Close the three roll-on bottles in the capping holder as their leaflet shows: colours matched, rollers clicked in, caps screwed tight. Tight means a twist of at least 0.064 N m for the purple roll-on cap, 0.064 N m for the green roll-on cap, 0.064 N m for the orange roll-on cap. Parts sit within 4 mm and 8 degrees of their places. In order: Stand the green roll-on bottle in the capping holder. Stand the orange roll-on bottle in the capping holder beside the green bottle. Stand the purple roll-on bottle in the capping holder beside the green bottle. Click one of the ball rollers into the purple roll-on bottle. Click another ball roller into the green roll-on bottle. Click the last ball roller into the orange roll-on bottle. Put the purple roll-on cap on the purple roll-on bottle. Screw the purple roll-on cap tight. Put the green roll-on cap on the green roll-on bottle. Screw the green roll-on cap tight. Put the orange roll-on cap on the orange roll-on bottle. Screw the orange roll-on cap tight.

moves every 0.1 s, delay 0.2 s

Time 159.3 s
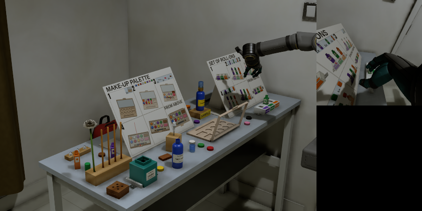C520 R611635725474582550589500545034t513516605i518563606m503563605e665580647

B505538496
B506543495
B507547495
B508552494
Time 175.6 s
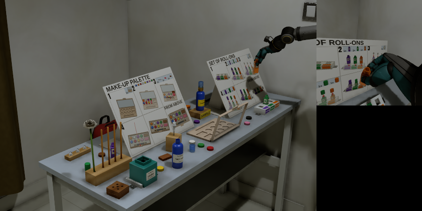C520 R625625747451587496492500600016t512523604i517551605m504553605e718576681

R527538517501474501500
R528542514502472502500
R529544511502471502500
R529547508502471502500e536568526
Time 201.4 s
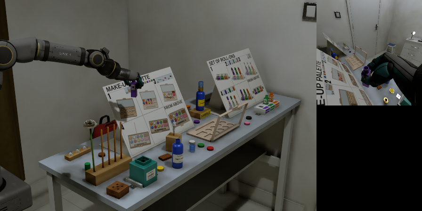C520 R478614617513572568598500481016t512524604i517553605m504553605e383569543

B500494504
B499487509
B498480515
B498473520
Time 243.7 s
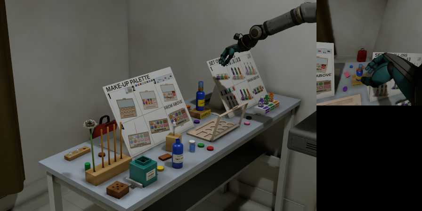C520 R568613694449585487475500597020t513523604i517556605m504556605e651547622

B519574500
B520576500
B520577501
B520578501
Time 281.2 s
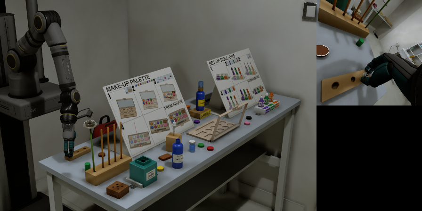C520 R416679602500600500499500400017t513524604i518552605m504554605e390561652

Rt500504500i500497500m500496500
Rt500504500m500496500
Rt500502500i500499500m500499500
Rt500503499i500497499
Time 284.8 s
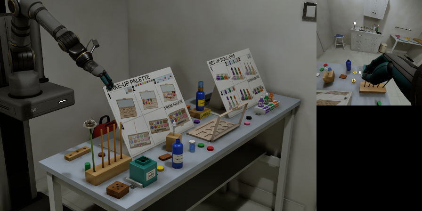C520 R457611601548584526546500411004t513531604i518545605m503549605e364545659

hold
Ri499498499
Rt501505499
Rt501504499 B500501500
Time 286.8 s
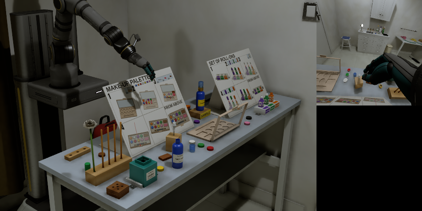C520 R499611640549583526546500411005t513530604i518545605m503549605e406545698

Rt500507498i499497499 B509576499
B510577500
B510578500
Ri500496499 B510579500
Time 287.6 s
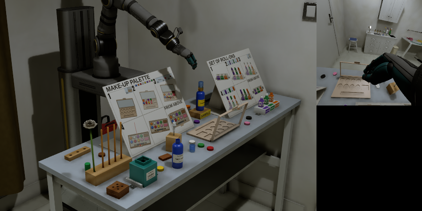C520 R542611681549583525546500411004t513530604i518545605m503549605e446545735

Rt500504499 B510577500
Rt500503499i500499500 B509575500
B509573500
B509570500
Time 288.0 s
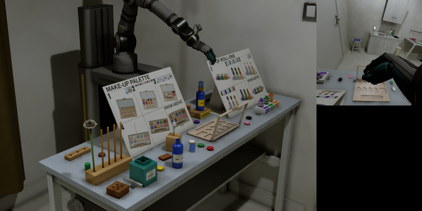C520 R568611705549584525546500411005t513530604i518545605m503549605e475545763

B509567500
Rm500498499 B508564500
Rt500503499i499499499 B507560499
B507556499
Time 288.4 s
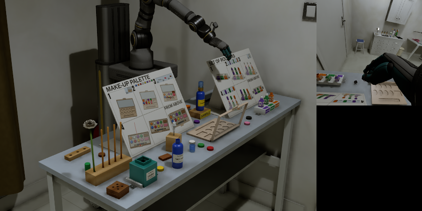C520 R586611722549584525546500411005t513529604i518545606m503548605e490545777

Rt500502499 B507552500
Rt500504499 B506548500
Rt500505499 B505543500
Rt500506498i500497499m501497499 B504537500
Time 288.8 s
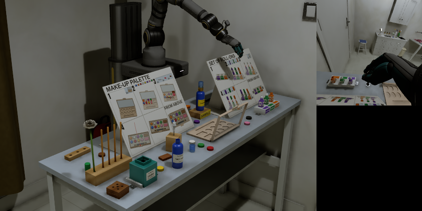C520 R602611737549584525546500411005t513529604i517545605m503548605e507545793

B504532500
B503526500
Rt500505499 B503521500
Rt500506499 B502515500
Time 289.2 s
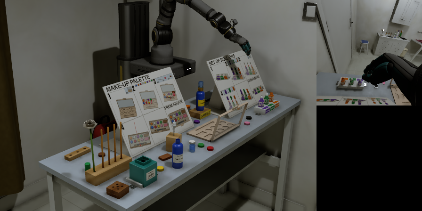C520 R612611747549584525546500411004t513530604i518545605m504549605e519545804

Rm500496498 B501510500
hold
Rt500505498m500497498
Rt500504499i500499500m500497499
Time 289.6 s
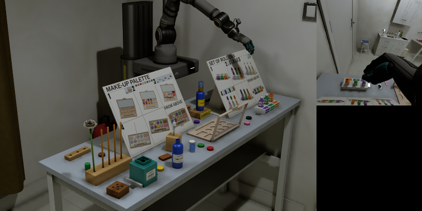C520 R617611751549584525546500411004t513530604i518545605m504548605e524545809

Rt500503499
hold
hold
R500501500
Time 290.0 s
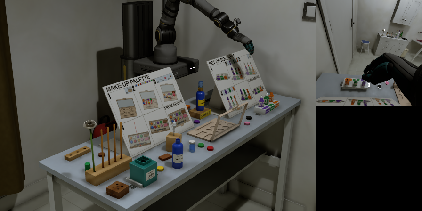C520 R616611751549583525546500411005t513530604i518545605m503548605e524545809

R502505501500497501500
R505511502499493501500
R512524503499486501500t499503499m500498499
R520536504499479500500
R528549504498472501500t499502499
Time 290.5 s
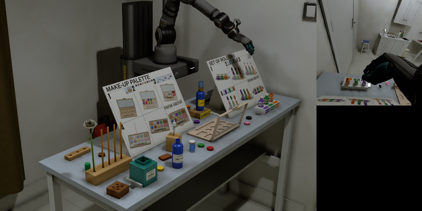C520 R617613752547584527550500413005t513529604i518545605m503548605e524546806

R534557504495467503500t500503499i500499500
R539562504490464506500t500504499
R542565505484464509500t500505499i500498499
R543566505477466511500m500497499
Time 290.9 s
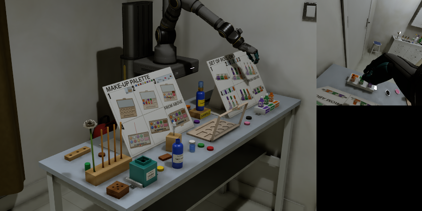C520 R624626753538585536570499428005t513529604i518545605m503548605e527554793

R543564505470469512500
R541557504466475511500t500504499
R538547503466480510500t500503499i499499500
R532532503472486507500
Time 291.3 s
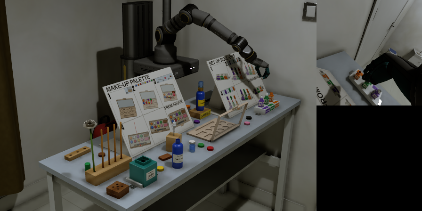C520 R638649755513596524593497464004t513530604i518545605m503548605e546575786

R524519502479490504500
R515509501t500503499m501498499
Rt499502499
R502501500497499500500i500499499
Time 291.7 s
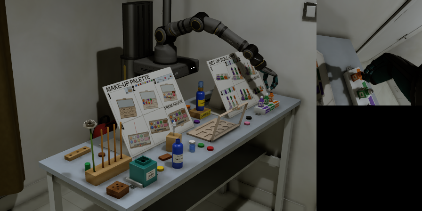C520 R648660755503600496598496481005t513529604i517545605m503548605e557582791

Rt500503499
Rt500505499
Rt500506499i500498500
Rt500507498i500497499m500497498
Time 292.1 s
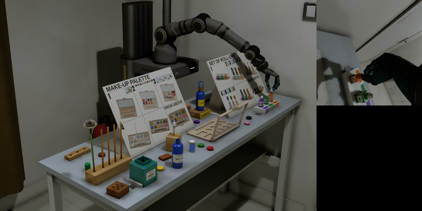C520 R649660755503600492598495482005t513529604i517545605m504548605e557582792

hold
Rt500505499i500498499m500497499
Rt500504499
Rm500496499
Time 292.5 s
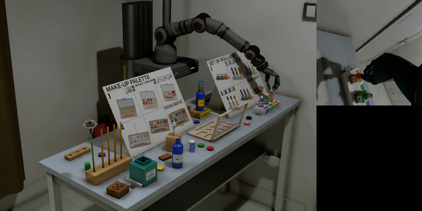C520 R649660755504600492598495482004t513530604i518545605m504549605e557582792

hold
Rt500503499i500499500m500497499
hold
hold
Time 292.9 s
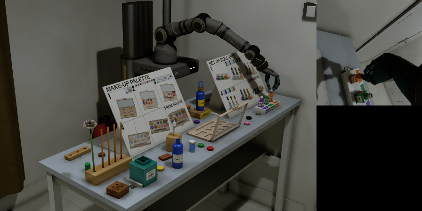C520 R649660755504600492598495482004t513530604i518545605m503548605e557582792

hold
hold
Rt500503500i500499500
Rm500498499
R500500500501500500500t500502500
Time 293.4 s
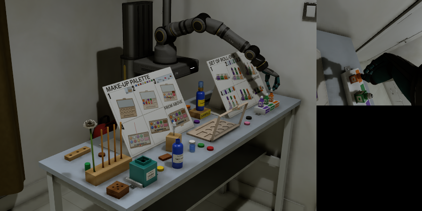C520 R649660755504600492598495482005t513529604i518545605m503548605e557582792

R500500500502500500500i500500499
R500501500503500499500
R500502500504500499500t499501499m500499500
R500504500504500499500
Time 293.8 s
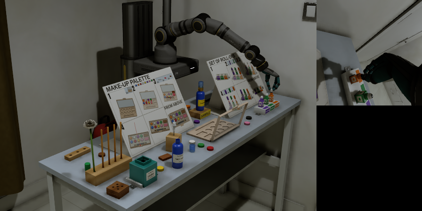C520 R649661755504600493598495482005t513529605i518545605m503548605e557582792

R500505500503500499500
R500506500t500503499m501498499
Rt500505499i499498500
Rm501497499
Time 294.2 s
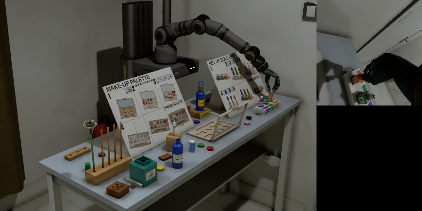C520 R649662755504600497598495482006t513529605i518545605m503549606e557584791

Rt500506498m500497498
Rt500504499
hold
Rt500504499
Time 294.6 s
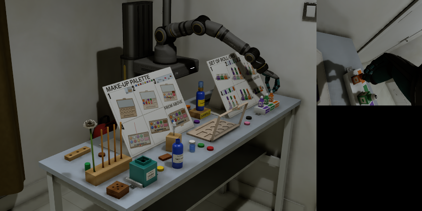C520 R649663755505600497598495482004t513530604i517545605m504549605e557585790

R499502500t501509497i500495498m500496498
R499506500t501511496i500494498m500495498
R499509500
R500510500
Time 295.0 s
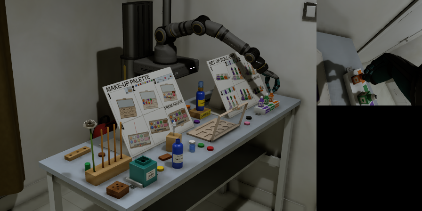C520 R649663755505600497598495482004t513530604i517545605m503548605e557585790

R500510500t500511497i499495498m501494498
Rt500512495i499494497m501493497
R499509500t500514495i499493497
hold
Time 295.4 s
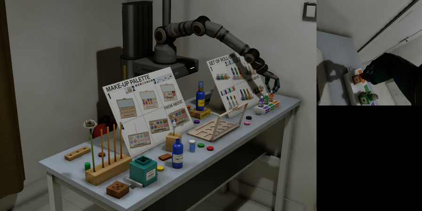C520 R649664755506600497598494482002t513531604i518543605m503548605e557586790

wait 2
R499504500t500508498i500497499m500496499
R499500500t500501500i500499500m500499500
R499499499t500499500i500501500m500501500
Rt500498500i500502500m500502500
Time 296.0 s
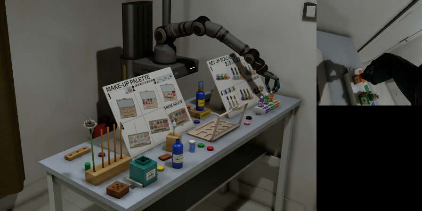C520 R649664755506600497598494482002t513531604i517543604m503548605e557586790

Rt500498500i500502500m500502500
Rt500498500i500503500m500503500
R500500500t500493500i500511500m500507500
Rt500495500i500512500
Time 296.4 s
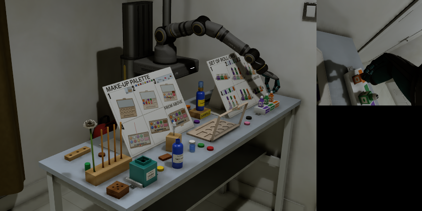C520 R649664755505600497598495482006t513529604i518545605m503550605e557585790

Ri500508500m501503500
Rt499498500
R499496500t500494500i500505500m500504500
R499489500t500493500i500506500m500506500
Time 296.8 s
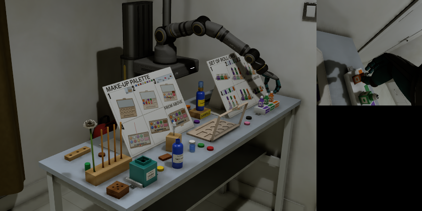C520 R649664755505600497598495482020t513524604i518556605m503556605e557585790

R495477504504497500500
R490463510511492499500
R482452519521488498500
R476442526531484498500
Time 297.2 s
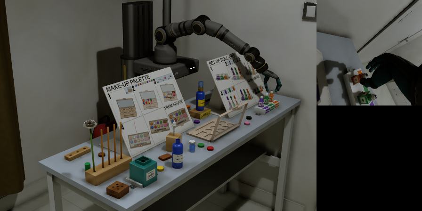C520 R649662755505600498598495482031t513518604i518561605m503561605e556584790

R471437532537482499500
R468435535538480500500
R465436537535479501500
R462438539530479503500
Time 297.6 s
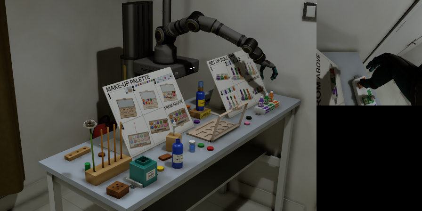C520 R641643765504595530600497498033t513517604i518562605m503562605e546579783

R460440541523479504500
R457442543517479504500
R453447544511479504500
R448452545506479503500
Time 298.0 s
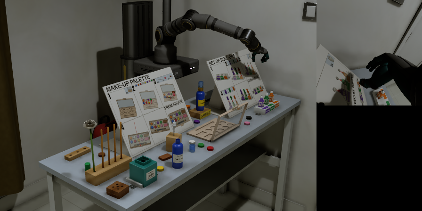C520 R629623778491582557598497519033t513517604i518562605m503562605e540574782

R443463545501478502500
R438477545496478500500
R437498542491479497500
R439521537486480493500
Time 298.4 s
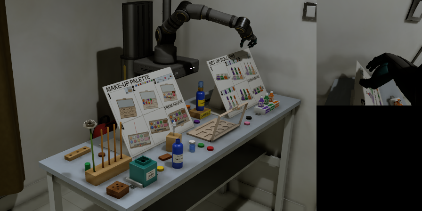C520 R615610790478578559593498537033t513517604i518562605m503562605e533564785

R445543530481482489500
R453560523478483486500
R462571516477485484500
R470577511477487482500e483494508
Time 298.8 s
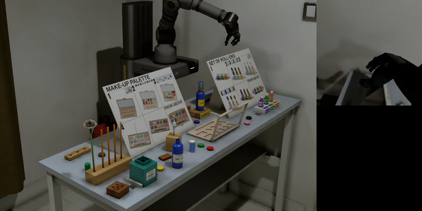C520 R596613802472586543582498557033t513517604i518562605m503562605e520552795

R477580506478489482500e487504492
R482581503481491483500
R486578502484492486500
R490574501489493490500
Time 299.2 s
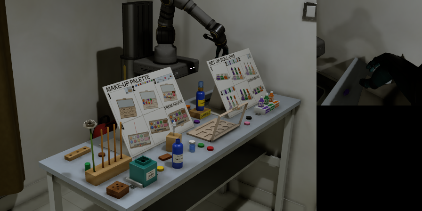C520 R585640806488598514572499569033t513517604i518562605m503562605e514550797

R494563500492494493500
R497548499
R499530499
R499515499
